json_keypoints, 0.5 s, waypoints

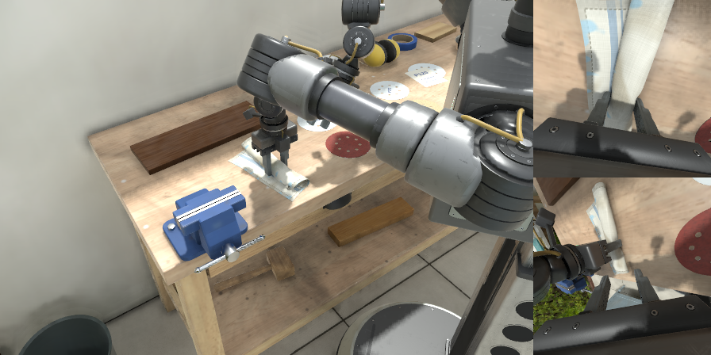R 413 -135 132, 32 46 -83, -47 -68 -56, 43. L 507 -69 15, -1 1 -100, -57 -82 0, 41. Base. Camera 188 746 732, 30 -70 -65, -93 -35 -5
{"right": {"points": [374.7, -190.3, 231.5, 427.7, -113.8, 149.5, 398.1, -156.8, 114.4]}, "left": {"points": [507.5, -69.7, 134.5, 489.6, -94.0, 14.5, 524.1, -44.1, 14.5]}, "base": [0.0, 0.0, 0.000]}

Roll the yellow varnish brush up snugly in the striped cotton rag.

{"right": {"points": [376.2, -186.6, 223.7, 430.0, -109.1, 143.1, 400.8, -151.7, 107.2]}, "left": {"points": [511.1, -60.8, 137.4, 489.7, -91.2, 20.5, 518.4, -49.5, 15.5]}}
